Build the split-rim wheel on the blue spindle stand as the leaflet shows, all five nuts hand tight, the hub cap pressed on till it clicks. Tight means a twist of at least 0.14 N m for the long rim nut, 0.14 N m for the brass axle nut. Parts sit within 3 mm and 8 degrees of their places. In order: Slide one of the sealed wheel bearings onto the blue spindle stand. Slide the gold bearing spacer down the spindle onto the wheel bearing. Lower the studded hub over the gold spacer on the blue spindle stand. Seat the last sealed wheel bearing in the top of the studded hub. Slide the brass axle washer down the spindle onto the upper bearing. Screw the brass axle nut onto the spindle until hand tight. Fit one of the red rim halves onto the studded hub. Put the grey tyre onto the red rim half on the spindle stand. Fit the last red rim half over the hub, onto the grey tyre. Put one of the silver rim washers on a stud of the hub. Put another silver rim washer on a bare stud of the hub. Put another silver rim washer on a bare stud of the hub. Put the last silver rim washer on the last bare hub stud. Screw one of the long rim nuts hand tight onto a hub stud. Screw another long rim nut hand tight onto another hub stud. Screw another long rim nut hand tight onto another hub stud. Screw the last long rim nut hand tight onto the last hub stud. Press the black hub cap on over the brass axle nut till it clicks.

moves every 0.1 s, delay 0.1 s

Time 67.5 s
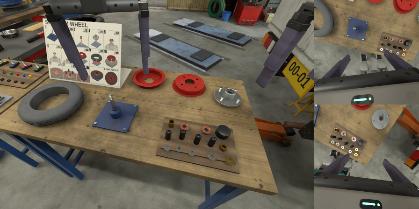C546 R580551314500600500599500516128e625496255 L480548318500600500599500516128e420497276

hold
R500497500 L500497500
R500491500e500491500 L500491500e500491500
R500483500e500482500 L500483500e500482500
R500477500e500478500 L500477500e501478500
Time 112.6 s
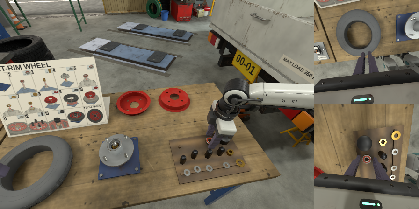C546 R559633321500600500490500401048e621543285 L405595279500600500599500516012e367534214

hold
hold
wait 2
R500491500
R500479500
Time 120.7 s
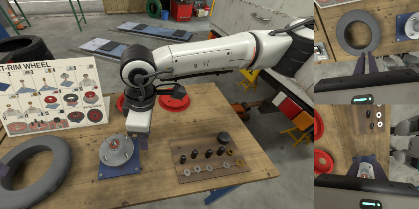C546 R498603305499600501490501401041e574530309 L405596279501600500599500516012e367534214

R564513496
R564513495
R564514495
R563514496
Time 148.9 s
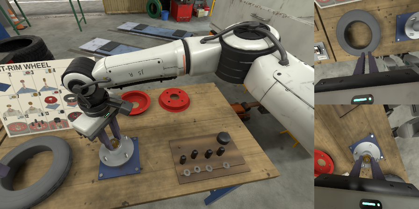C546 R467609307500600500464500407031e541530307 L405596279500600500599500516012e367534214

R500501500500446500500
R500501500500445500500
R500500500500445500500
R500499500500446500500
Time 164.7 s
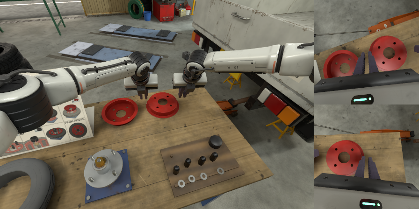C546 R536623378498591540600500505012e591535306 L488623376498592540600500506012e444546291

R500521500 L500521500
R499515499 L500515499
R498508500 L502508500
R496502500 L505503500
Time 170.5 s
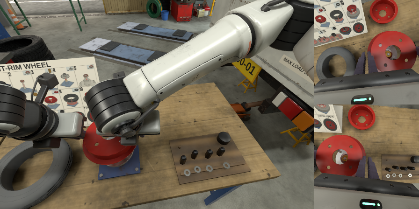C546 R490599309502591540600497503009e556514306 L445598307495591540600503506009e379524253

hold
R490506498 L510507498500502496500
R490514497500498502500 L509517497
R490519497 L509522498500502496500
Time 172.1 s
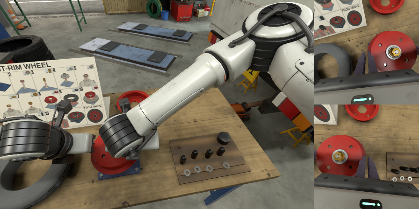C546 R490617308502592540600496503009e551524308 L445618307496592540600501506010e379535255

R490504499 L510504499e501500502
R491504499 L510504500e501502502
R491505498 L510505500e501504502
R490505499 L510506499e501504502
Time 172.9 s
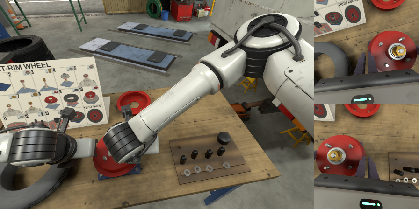C546 R490623309502592540600496503009e550528309 L445624307496592540600501506010e380537256

R490501498 L510501500
hold
hold
R496498499 L505500499
R502498499 L500499498
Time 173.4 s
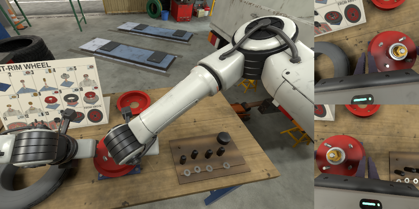C546 R490624309502591540600496503009e550529309 L445625307496591540600501506010e380538257

R504494500 L497494498
R505489500 L495489499
R504482500 L496484500
R502475500 L499478500
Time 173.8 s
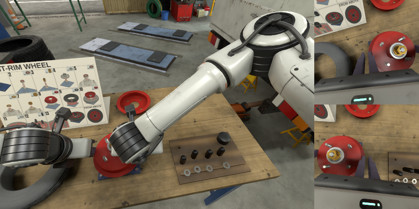C546 R491622308499591540600499504012e553527309 L443622306499592540600499504012e377537253

R502464501 L500469500
R507458500 L497465499499500500540e497481491
R527465500496501499500 L481472493496499499540
R549477499493501499500 L463485486492497499540
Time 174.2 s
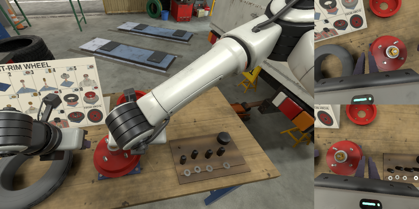C546 R493607308499591541600499504012e559518308 L442609306500592540600499504012e376530249

R560486499492500500500 L452501482488497499540
R565493499491500500500e578497481 L448513480486497499540
R566496500491500499500 L447519479486496499533
R566496499491500499500 L448519478487496500500
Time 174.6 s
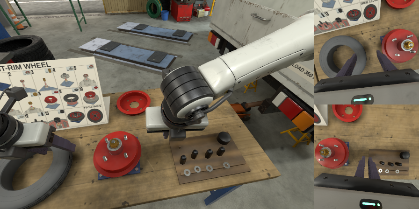C546 R518599308499595530600500504012e589514302 L423608299500597525600497509086e369532231

R567496498491501499500 L451517480488497500500
R567496499491501498500 L457514483489497500500
R566496499491500498500 L465512486491497501500
R565496499491500499500 L474509490493498501500
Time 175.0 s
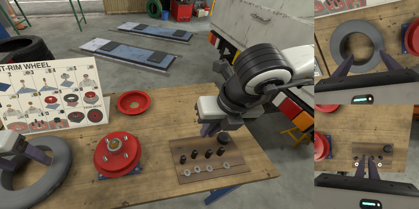C546 R546597307499599517600500504012e620521283 L402616290501600506599498514098e367535220

R562496499491500499500 L486504495
R556497499492500498500 L495501498
R546497499494501498500
R535498499495501498500
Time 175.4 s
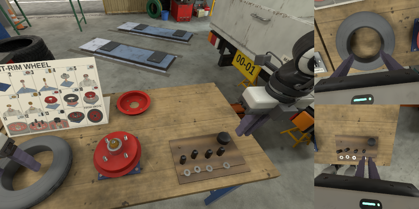C546 R572595307499600505600501505012e636531262 L394618288501600500599499516098e367536219

R520499500
R507501500499500499500
hold
hold
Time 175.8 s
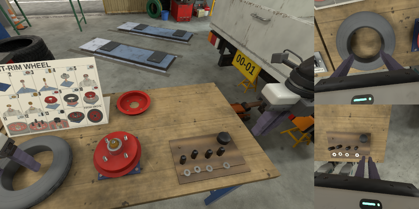C546 R582594306499600500600501504012e638534256 L394618288500600500599500516098e367536219

hold
hold
L500509501
L501518502499500500500
L500521501e502500509
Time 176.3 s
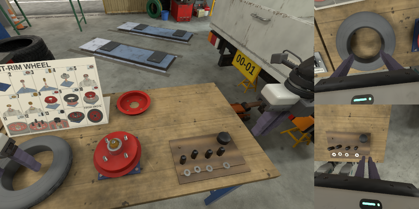C546 R582594306500600500600500504012e638534256 L394620288500600500599500516098e367536219

L500521500e501499506
L500516501
L500511500501500500530
L500506500
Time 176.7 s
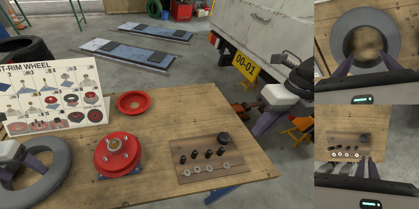C546 R582595306500600500600500504012e638534256 L394629288500600499599500516098e368537223

L500503500500500500500
hold
hold
R500500501
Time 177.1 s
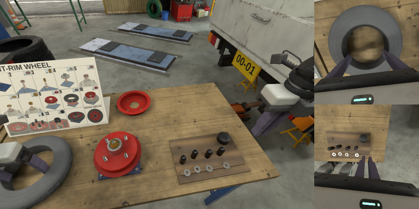C546 R582595306500600500600500504012e638534256 L394630288500600500599500516118e368537223

hold
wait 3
L500491501
L500479501
L501466502
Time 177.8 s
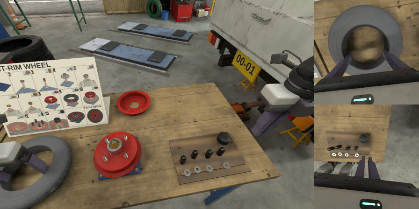C547 R582594306500600500600500504012e638534256 L395628287500600499599500516118e368537222

L503460502
L508460503
L515463504
L522467505
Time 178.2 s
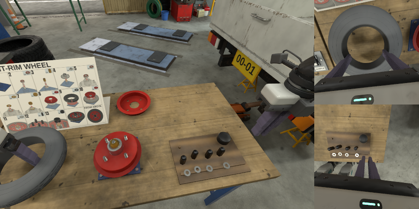C546 R582594306500600500600500504012e638534256 L397613288500600499599500516119e368535220

L527470505
L530473505e503487516
L532476506e505484520
L534481507
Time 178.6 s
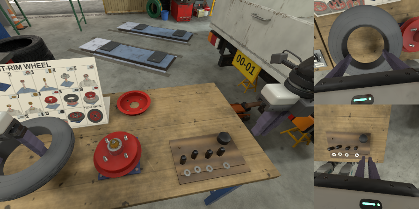C546 R582594306500600500600500504012e638534256 L409601290500600499599500516119e369531226

L536487507
L537492507
L538495507
L538496507
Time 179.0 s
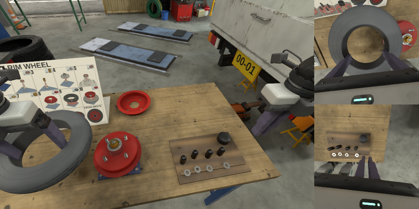C547 R582594306500600500600500504012e638534256 L425597293500600499599500516118e372525238

L539497507
L538497507e519487530
L538496507e520488529
L538496507e521491528
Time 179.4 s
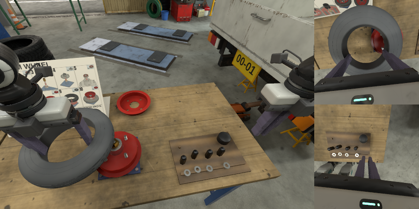C547 R582594306500600500600500504012e638534256 L442596296500600499599501516118e380521253

L538497507
L538496507
L537496507
L534496506
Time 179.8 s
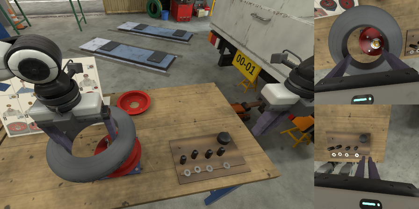C547 R582594306500600500600500504012e638534256 L459596299500600499599500516118e391518266

L529497505
L517497503
hold
hold
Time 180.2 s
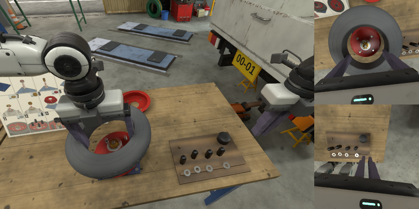C547 R582594306500600500600500504012e638533256 L469596301500600499599500516118e400517274

hold
hold
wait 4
L500499500
L500508499502500501500
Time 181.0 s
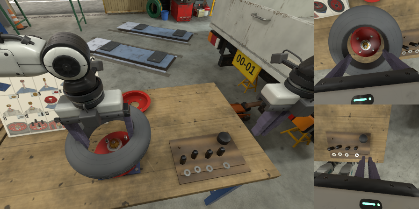C547 R582594306500600500600500504012e638534256 L469596301500600499599500516118e400518274

L500519497503500501500e500502501
L500523498503500500500
L499522499
L499518500
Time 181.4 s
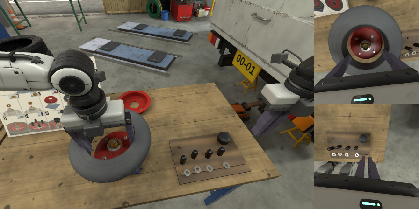C547 R582594306500600500600500504012e638534256 L469604300500600502599500516118e400520274

L500514500
L500509500
L501505500
L501503500
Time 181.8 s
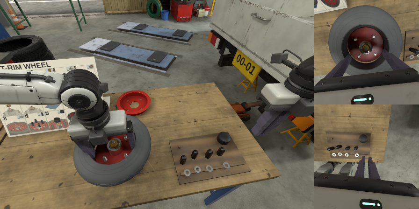C547 R582594306500600500600500504012e638534256 L468612300500600502599500516118e400524276

L500503500
L500505500
L500507500
L500507500
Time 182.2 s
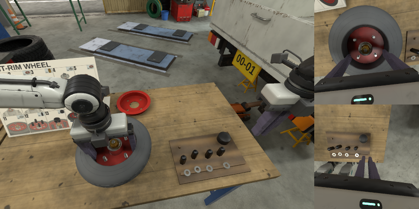C547 R582594306500600500600500504012e638534256 L469615300500600502599500516118e400526276

L500505500
L500504500
L500502500
L500501500
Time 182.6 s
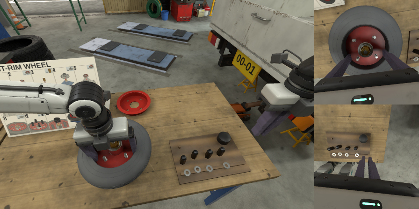C547 R582594306500600500600500504012e638534256 L468619300500600502599500516119e400528277

L500501500
hold
R500500500
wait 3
L500501500500500500490
L500501500500500500490
L500501500500500500490
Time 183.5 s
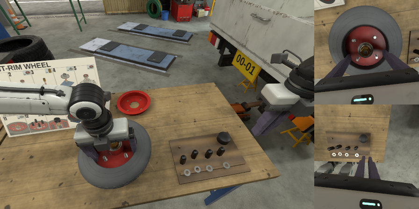C546 R582594306500600500600500504012e638534256 L468619300500600502599500516119e401528277

hold
L500500499500500500496
hold
L500500500
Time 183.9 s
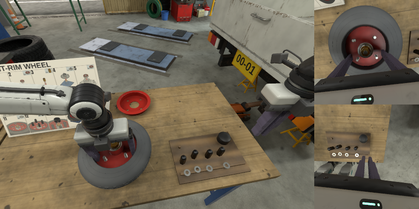C546 R582594306500600500600500504012e638534256 L468619300500600502599500516109e401528277

hold
hold
hold
hold
hold
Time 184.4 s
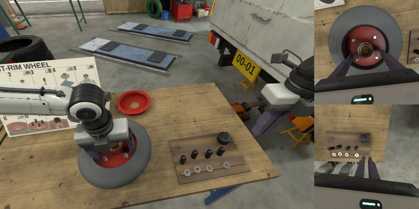C546 R582594306500600500600500504012e638534256 L468619300500600502599500516104e401528277

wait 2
R492500507500500500540 L500490500
R483501516500501500540e490485523 L500479500
R474501524500502500540 L498470500e497481494
R468500530500503500540 L492465498
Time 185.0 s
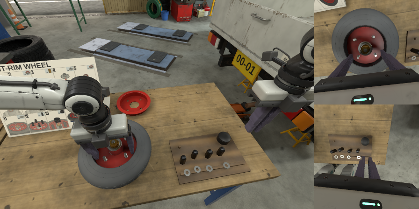C546 R577595311500600500600500503022e636531261 L468613300500600502599500516104e400526276

R461502535500503500540 L476471492
R455502540500503500540 L458482485499500500500
R452501542501503500532 L447492482
R452501542501503501500 L445497481e460505450
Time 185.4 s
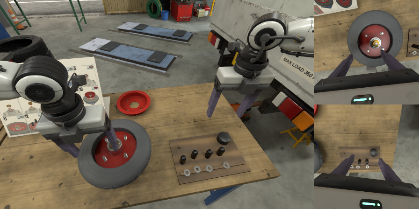C546 R559595328501600499600499498102e622522282 L455602296500600502599499516104e390520266

R453502542501503501500 L445496480499500501500e465506447
R453502543501503501500 L445493480e470509444
R453502543501503501500 L444491480498500501500
R453501543501503500500 L446489481
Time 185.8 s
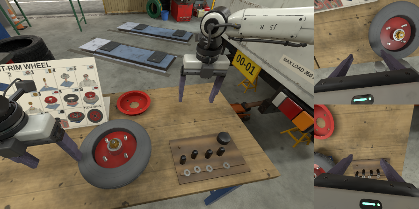C546 R539596346500600499600500493105e600520299 L431600287500600502599499516104e374524242

R457501540502503500500 L451489483
R462502535502503501500 L456491484
R469501529 L464493487
R477501522501501500500 L472494491499500501500
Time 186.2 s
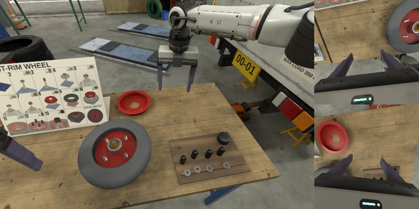C546 R521597363500600499599500489105e574523308 L410595280501600501599499516104e368531219

R488500513501501500500 L484497495
R497500505
hold
hold
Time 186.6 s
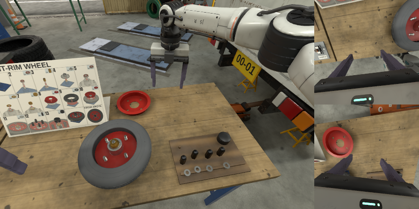C546 R516597367500600499599500488105e563526310 L404594278500600500599500516104e367534213

hold
hold
B502500505
B507500518
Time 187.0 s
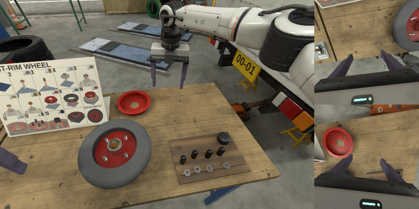C546 R516597367500600500599500488105e564526309 L404594278500600500599500516104e367534213

R498500500 L499500500 B513500536
L498501500500499499500 B518501551
B521501558
R499500500 B520501556
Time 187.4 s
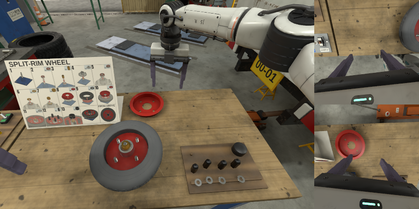C546 R516597367500600500599500488105e566526307 L404594278500600500599500517104e367534215

B517501547
B511501532
B505500514
R503500500 L501499500
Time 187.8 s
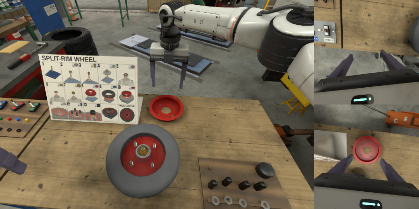C547 R516597367500600500599500488105e564526309 L404595278501600500599499517104e368534213

R503500500
hold
hold
hold
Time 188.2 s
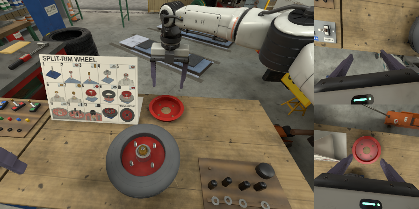C546 R516597367500600500599500488105e564526310 L404594278500600500599500517104e367534213

hold
R500512500
R500525500
R501536500
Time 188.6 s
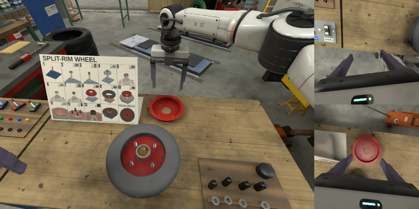C546 R516601367500600500599500488105e564527310 L404594278500600500599500517104e367534213

R501542500
R501546500
R500546500
R500541500
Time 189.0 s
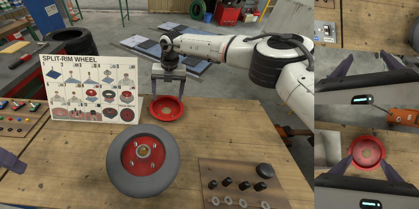C546 R516619367500600500599500488105e563536310 L404594278500600500599500517104e367534213

R500535500
R500525500
R500517500501500500523
R500509501
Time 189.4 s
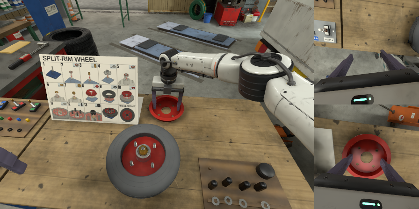C546 R516633367500600500599500488105e560545310 L404594278500600500599500517104e367534213

R500504500
hold
hold
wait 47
R500490500
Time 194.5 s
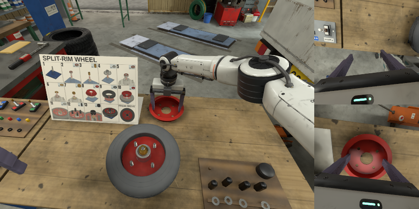C546 R516635367500600500599500488121e560546310 L404594278500600500599500517104e367534213

R500477500
R500463500
R498457495
R494457484
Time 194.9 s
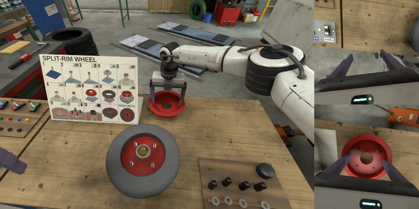C546 R516624367500600500599500488121e563541310 L404594278500600500599500517104e367534213

R489460472e517468498
R487465463e516470497
R486470459499499500500
R485477456
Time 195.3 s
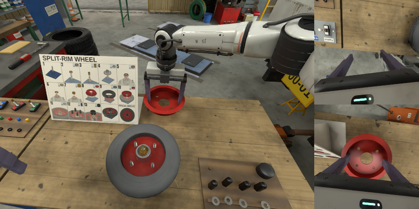C546 R511607353500600501599500488121e570528310 L404594278500600500599500517104e367534213

R484482454
R483489451
R482495450
R482498450499499500500
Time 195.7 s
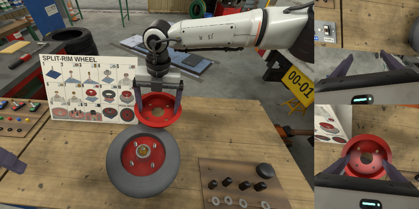C546 R504601333500600501599500489121e574521308 L404594278500600500599500517104e367534213

R482498451
R482498452e487490499
R483498454499499500500e485488498
R486499460e486493499
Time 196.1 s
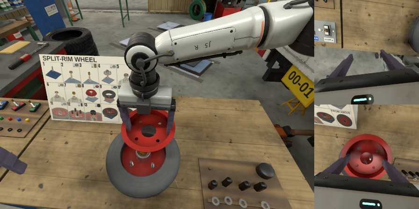C546 R496600311500600501599500490121e570517307 L404594278500600500599500517104e367534213

R489499469
R494499483
hold
R500499500
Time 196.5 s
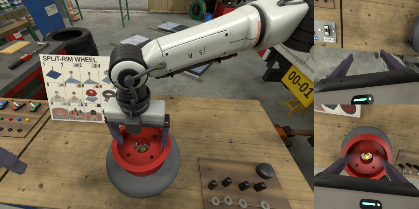C546 R492600300500600500600500490121e565515307 L404594278500600500599500517104e367534213

hold
hold
hold
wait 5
R500507500
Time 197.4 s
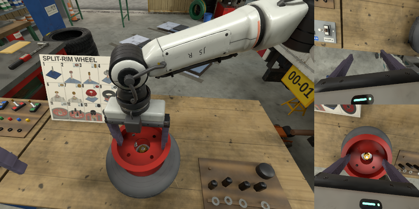C546 R492600301500600500600500490121e565515307 L404594278500600500599500517104e367534213

R500515500500499500500
R501518500
R500515500
R500511500
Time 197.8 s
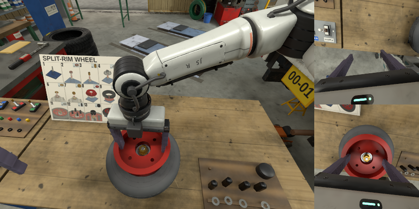C546 R493607301500600499600500491121e564518308 L404594278500600500599500517104e367534213

R500507499
R500505499
R500505500
R500505500
